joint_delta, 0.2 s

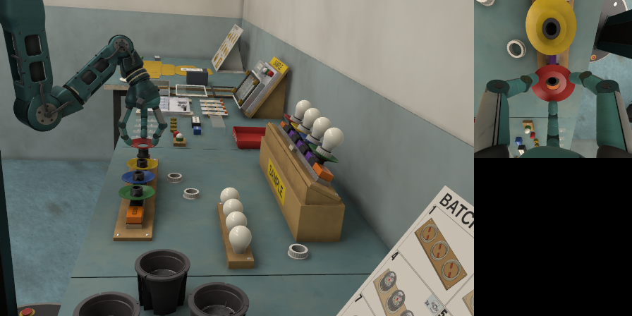R joints -49 -3 130 -39 -106 -130, 311 162 903, 0 0 -100, -94 34 0, 60, tips 0 -36 152, 34 20 153, -34 20 152. Torso joints 711. Base. Camera 598 -1069 1318, -2 94 -34, 100 5 7

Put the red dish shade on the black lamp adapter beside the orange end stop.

R505498483507513508485t500512497i482489494m518489494 B500500500
